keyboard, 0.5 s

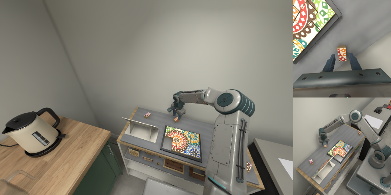R 252 678 597, 11 99 8, -57 0 82, 41. Base. Camera 1555, 0 62 78, 100 0 0

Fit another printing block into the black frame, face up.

> f26
